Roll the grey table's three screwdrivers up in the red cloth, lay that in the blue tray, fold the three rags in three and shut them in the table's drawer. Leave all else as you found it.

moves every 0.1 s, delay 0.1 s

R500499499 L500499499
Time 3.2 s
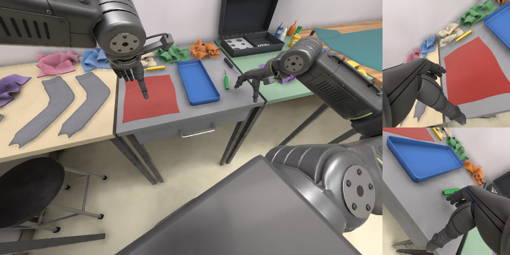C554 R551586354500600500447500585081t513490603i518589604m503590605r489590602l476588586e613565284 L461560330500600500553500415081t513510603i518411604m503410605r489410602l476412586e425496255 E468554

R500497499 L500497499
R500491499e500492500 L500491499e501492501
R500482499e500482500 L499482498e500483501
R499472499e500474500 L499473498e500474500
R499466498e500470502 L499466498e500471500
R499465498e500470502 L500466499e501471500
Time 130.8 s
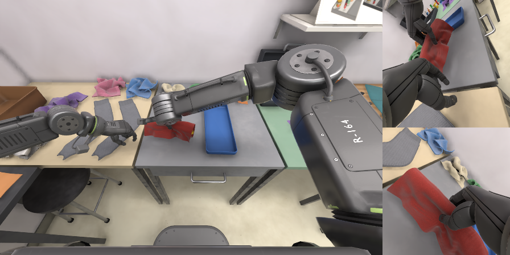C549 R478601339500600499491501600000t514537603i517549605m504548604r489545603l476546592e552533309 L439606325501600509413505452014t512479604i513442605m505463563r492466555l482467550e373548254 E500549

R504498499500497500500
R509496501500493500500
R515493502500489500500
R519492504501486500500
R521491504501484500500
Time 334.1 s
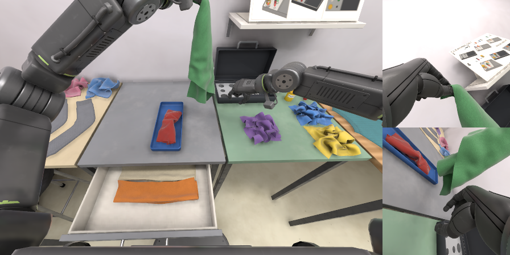C549 R544586362500594534413483545018t513518604i513560605m505536562r491534555l482533550e612542280 L504509368548558566476581447000t514464605i513454606m505462552r491464547l482465543e415541304 E500549

hold
hold
L500499499
L500499499
hold
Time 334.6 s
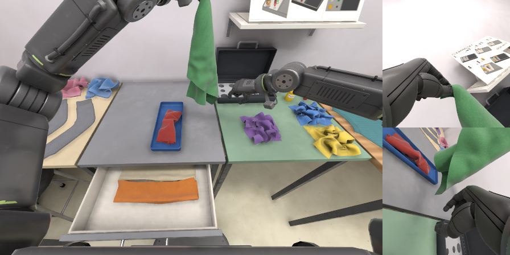C549 R544586362500594534413483545018t513518604i513560605m505536562r491534555l482533550e612542280 L504507365549556567477582448000t514464605i513454606m505462552r491464547l482465543e415540303 E500549

hold
hold
hold
hold
hold
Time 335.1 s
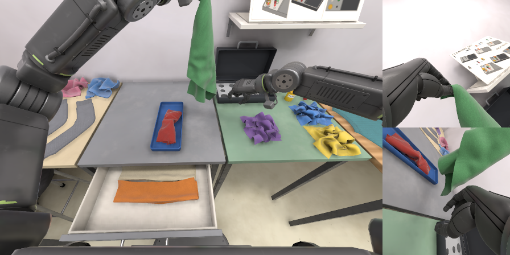C549 R544586362500594534413483545018t513518604i513560605m505536562r491534555l482533550e612542281 L504507365549556567477582448000t514464605i513454606m505462552r491464547l482465543e415540303 E500549

hold
hold
hold
hold
hold
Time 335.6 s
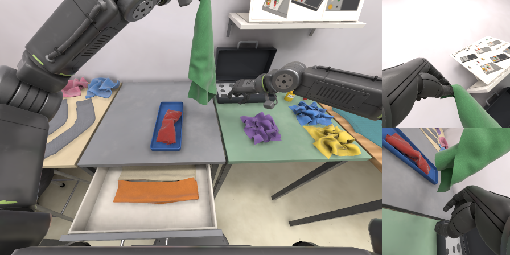C549 R544586362500594534413483545018t513518604i513560605m505536562r491534555l482533550e612542281 L504507365549556567477582448000t514464605i513454606m505462552r491464547l482465543e415540303 E500549

hold
hold
hold
hold
hold
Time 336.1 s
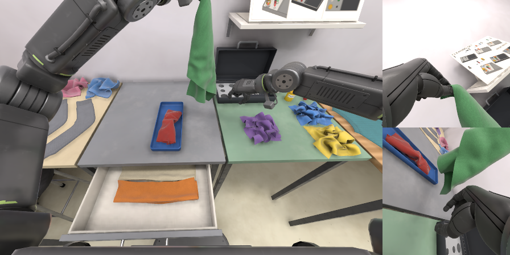C549 R544586362500594534413483545018t513518604i513560605m505536562r491534555l482533550e612542281 L504507365549556567477582448000t514464605i513454606m505462552r491464547l482465543e415540303 E500549

hold
hold
hold
hold
hold
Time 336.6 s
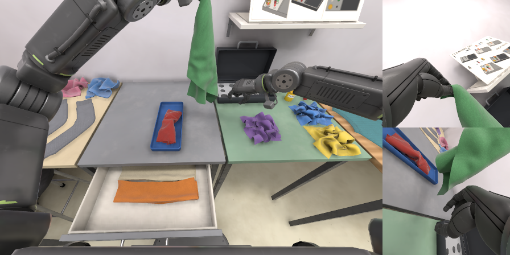C549 R544586362500594534413483545018t513518604i513560605m505536562r491534555l482533550e612542281 L504507365549556567477582448000t514464605i513454606m505462552r491464547l482465543e415540303 E500549

hold
hold
hold
hold
hold
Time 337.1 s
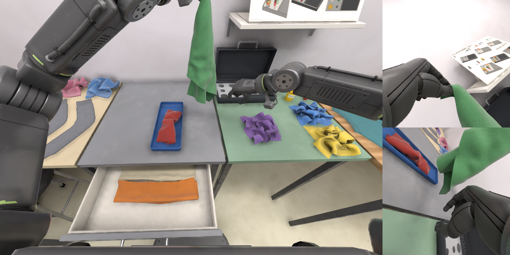C549 R544586362500594534413483545018t513518604i513560605m505536562r491534555l482533550e612542281 L504507365549556567477582448000t514464605i513454606m505462552r491464547l482465543e415540303 E500549

hold
hold
hold
hold
hold
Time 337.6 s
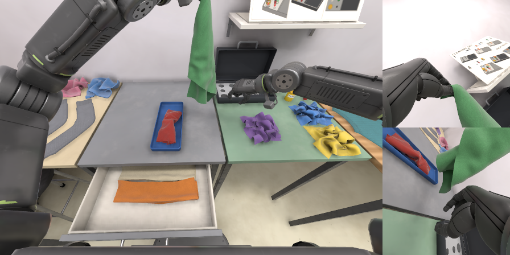C549 R544586362500594534413483545018t513518604i513560605m505536562r491534555l482533550e612542281 L504507365549556567477582448000t514464605i513454606m505462552r491464547l482465543e415540303 E500549

hold
hold
hold
hold
hold
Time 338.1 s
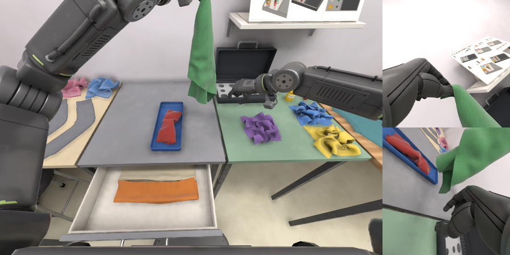C549 R544586362500594534413483545018t513518604i513560605m505536562r491534555l482533550e612542281 L504507365549556567477582448000t514464605i513454606m505462552r491464547l482465543e415540303 E500549

hold
hold
hold
hold
hold
